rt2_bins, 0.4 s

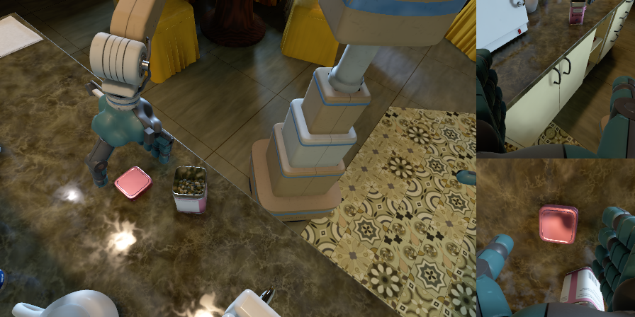R 396 -726 101, 14 -18 -97, -71 67 -22, 121, tips 0 -75 181, 43 72 184, 14 72 184, -14 72 184, -43 72 184. L 635 -1 217, -8 -91 -40, -99 10 -2, 156, tips 0 97 180, 43 -93 183, 14 -93 183, -14 -93 183, -43 -93 183. Camera 749 -543 658, -53 12 -84, 10 99 9

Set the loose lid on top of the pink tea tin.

0 130 125 117 138 139 127 66 128 131 128 128 124 128 128 124 128 128 124 128 128 124 128 128 128 128 128 128 128 0 128 128 128 128 128 128 128 128 128 128 128 128 128 128 128
